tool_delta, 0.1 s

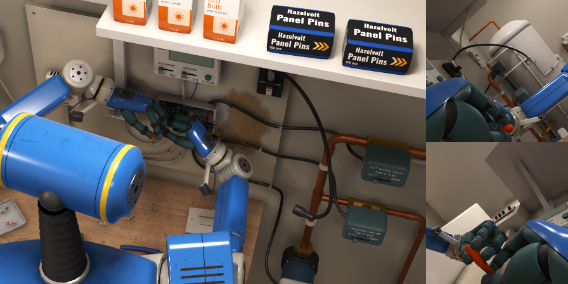R -54 1204 1229, -95 -1 31, 1 -100 -1, 0, tips 16 36 124, 17 53 125, 6 45 63. L -67 1197 1194, 48 87 -14, -87 49 9, 5, tips 15 -37 124, 25 -55 127, 4 -57 125. Camera 1515, 4 71 70, 100 -6 0

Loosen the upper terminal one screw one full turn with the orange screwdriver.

R494498498496500501501t499527487i504475487m500499501 L493502501495499499495t497474489i496515494m501517490
